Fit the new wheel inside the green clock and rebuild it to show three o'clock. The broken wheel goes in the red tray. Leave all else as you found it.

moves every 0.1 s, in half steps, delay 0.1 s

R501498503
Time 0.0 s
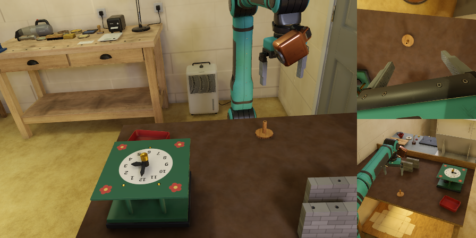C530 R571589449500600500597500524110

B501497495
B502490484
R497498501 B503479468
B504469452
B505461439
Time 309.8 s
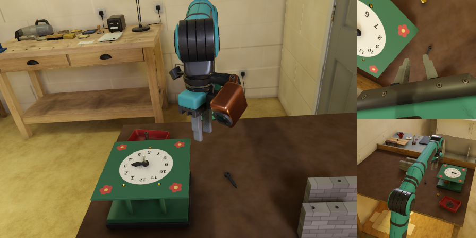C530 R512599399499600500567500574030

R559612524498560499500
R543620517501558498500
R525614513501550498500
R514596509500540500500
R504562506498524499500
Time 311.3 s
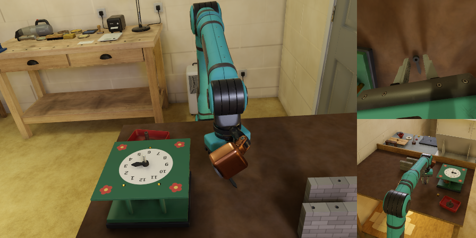C530 R523635403500600500594500533030

hold
hold
R499498502500500500469
hold
hold
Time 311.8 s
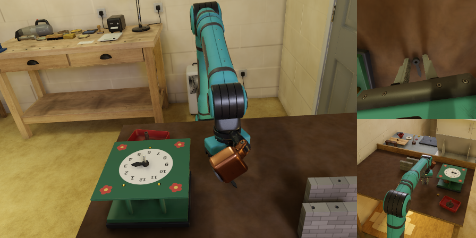C530 R523636403500600500594500533015

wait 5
R497498503
hold
hold
hold
hold
R497468501500502500500
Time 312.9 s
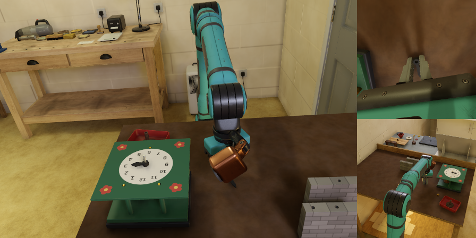C530 R523636403500600500594500533014

R496434501500506500500
R490396499500510500500
R482374496500512500500
R469368492500516500500
R456368485500518500500
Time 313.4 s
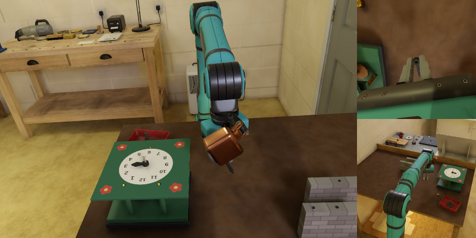C530 R520617402500600500596500527014

R437378481500520500500
R420388475500518500500
R403406470500518500500
R390422463500518500500
R379442459499518502500
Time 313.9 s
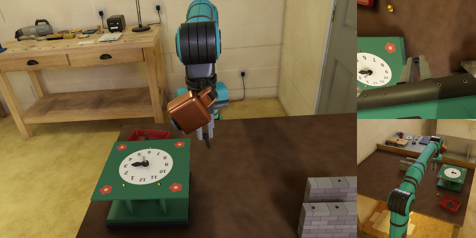C530 R502594396501600500599499513014

R373458457499518502500
R367474457499518502500
R369488458500516500500
R386514464500514500500
R412534473500512500500
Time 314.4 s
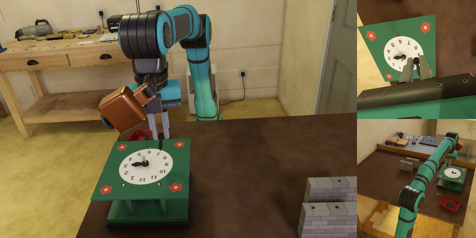C530 R478590387501600500600499502014

R448544485499510502500
R475542494
R494528500
hold
hold
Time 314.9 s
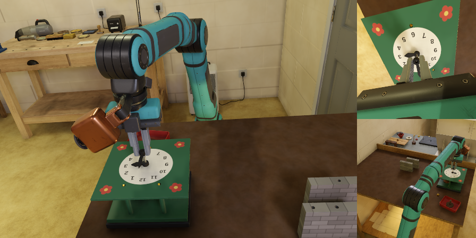C530 R471598385500600500600500497014

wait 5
R502496501
hold
hold
R501498503
hold
hold
R501500503
R501504503500502500500
R501508503
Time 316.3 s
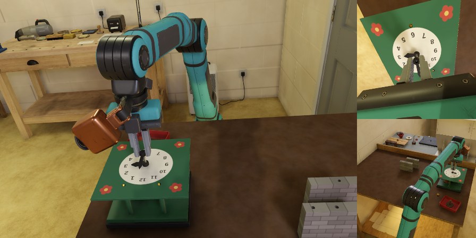C530 R471598385500600500600500497014

R501510503
R501510503
R502512501
R502514501
R502512501
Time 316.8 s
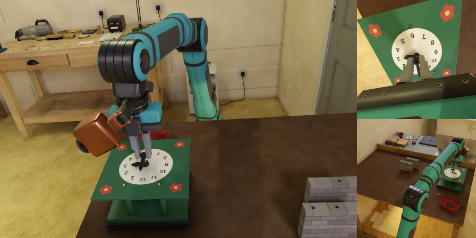C530 R472600385500600500600500496014

R500512500500500500500
R500512500
R500510500
hold
hold
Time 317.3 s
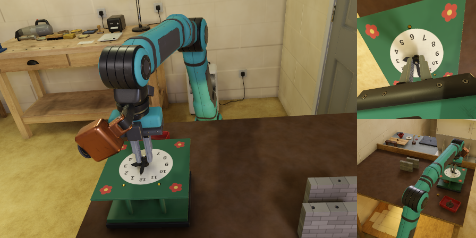C530 R472603385500600500600500496014

hold
R501498503
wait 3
R501496503500500500510
hold
hold
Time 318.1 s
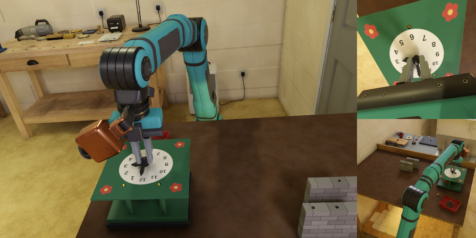C530 R472603385500600500600500496024

hold
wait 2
R499470502500504500509
R503446505500512500500
R509430522500530500500
R520434547500546500500
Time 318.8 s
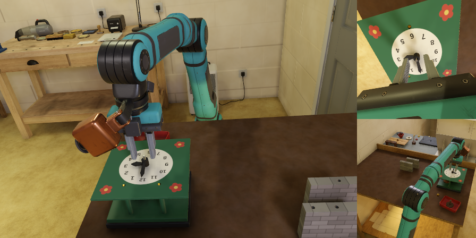C530 R472597386500600500600500490033

R533454578500560500500
R543476605500568500500
R549502620500574500500
R551520625500580500500
R549542620500586500500
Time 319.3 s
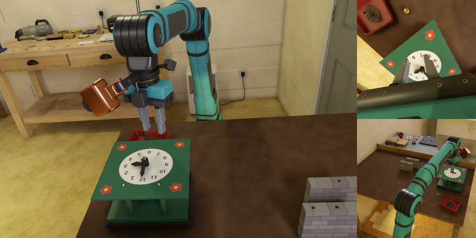C530 R480593406500600500584500445033

R547560613500590500500
R539580597502594501500
R533598583502594501500
R525614563502592501500
R518620546500586500500
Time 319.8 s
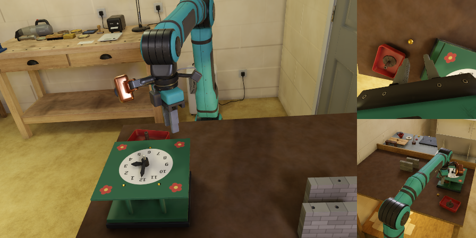C530 R488610425500600500532500405033

R511612529500572500500
R507596517500558500500
R504562508500536500500
hold
R501508503
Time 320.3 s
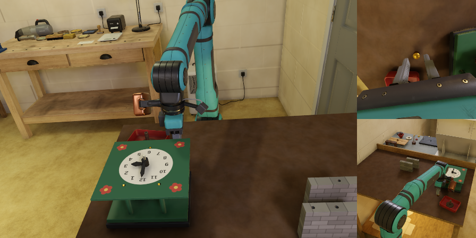C530 R489628429500600500494500400033

hold
hold
hold
R499514502
R499530502
R499540502
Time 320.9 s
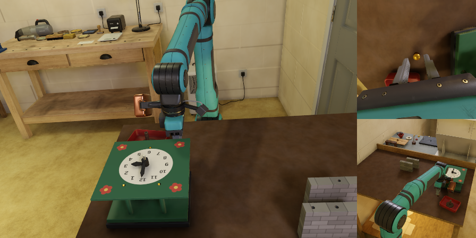C530 R489630429500600500494500400033

R500534500
R501520503
hold
R501500503
R499498502500500500466
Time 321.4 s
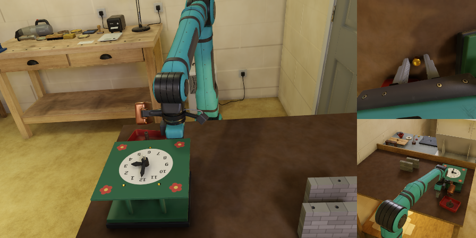C530 R489636429500600500494500400033

hold
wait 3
R502498501
hold
hold
R501468503
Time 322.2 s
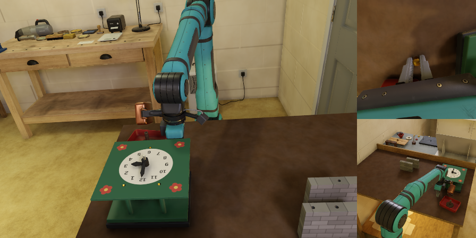C530 R489636429500600500494500400016

R499438502
R499408502
R499396502500498500500
R500384500500482500500
R497376495500462500500
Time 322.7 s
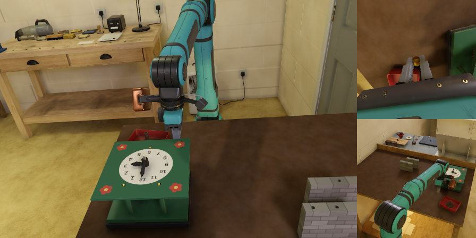C530 R489619429500600500496500400016

R492370480500434500500
R486370461500412500500
R474384434500398500500
R463402410500392500500
R453432387500394500500
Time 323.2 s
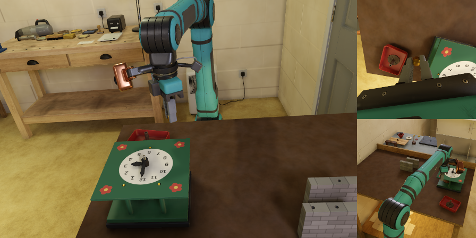C530 R486594419500600500552500415016

R449458375500400500500
R445480368500408500500
R445496368498412499500
R450516384498416499500
R460536406498422499500
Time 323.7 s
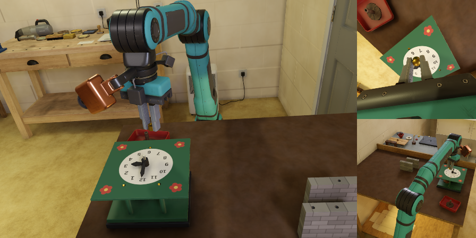C530 R475589393500600501594500466016

R475546441498442499500
R489546471500462500500
R496530492
R500516500
hold
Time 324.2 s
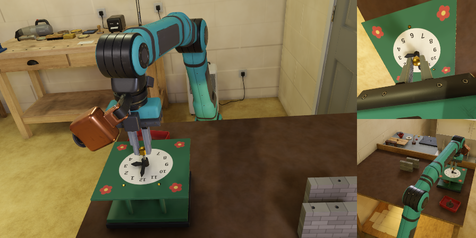C530 R472597386500600501600500493016

hold
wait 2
R501498503498500499500
R501502503
R501506503
R501510503
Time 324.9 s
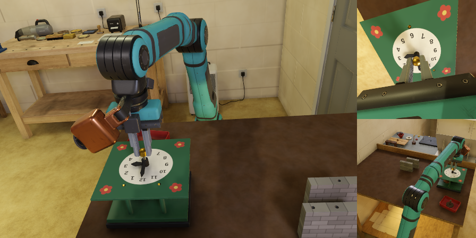C530 R472598386500600500600500493016

R500512500
R499512502
R501508503
R501504503
hold
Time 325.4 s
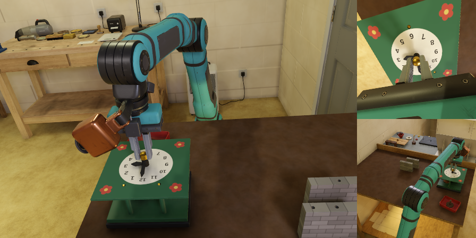C530 R472601385500600500600500493016

hold
R501498503500498500510
R501498503500498500507
R501494503
R500480500
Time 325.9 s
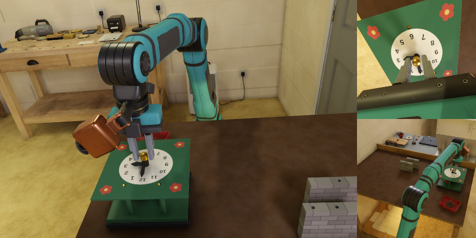C530 R472601386500600500600500494023

R500466500
R500468500
hold
R501490503
hold
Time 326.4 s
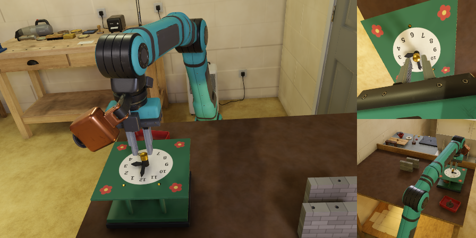C530 R472597385500600500600500494023

hold
hold
R501498503500500500476
hold
hold
hold
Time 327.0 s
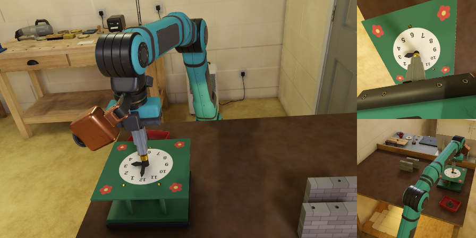C530 R472597385500600500600500494000

hold
R501504503
R501510503
R501516503
R501516503
R500522500
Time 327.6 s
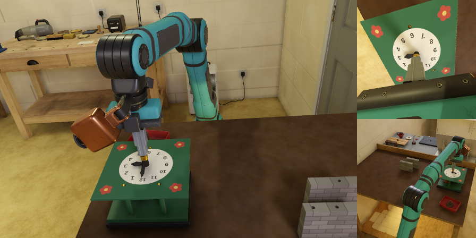C530 R472597386500600500600500494000

R500528500
R500528500
hold
hold
R500498500502500501540
R501466503502500501540
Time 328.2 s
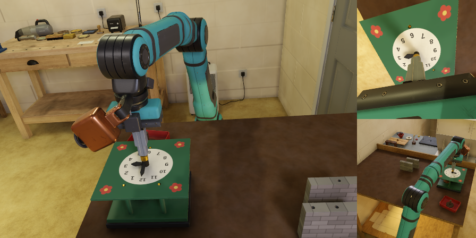C530 R472598385500600499600500494000

R502424513500500500540
R502384530500500500540
R503378541500500500540
R502400539500500500540
R502438526500500500530
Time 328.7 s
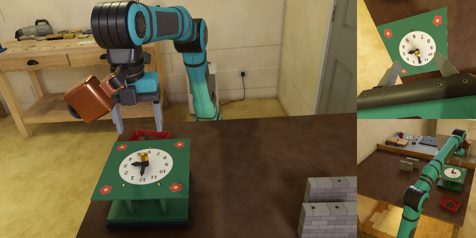C530 R472580390500600500600500494100

hold
hold
hold
hold
hold
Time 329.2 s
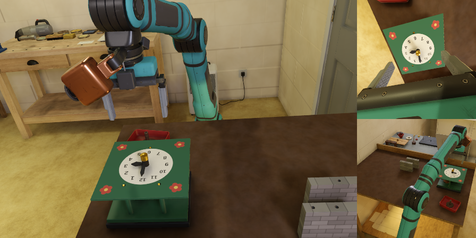C530 R472576392500600500600500494110

hold
hold
hold
hold
hold
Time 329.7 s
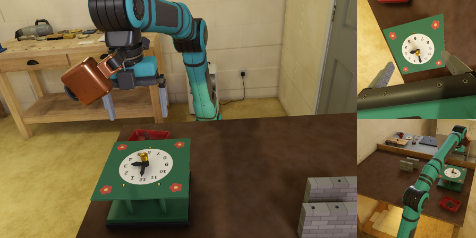C530 R472576392500600500600500494110

done
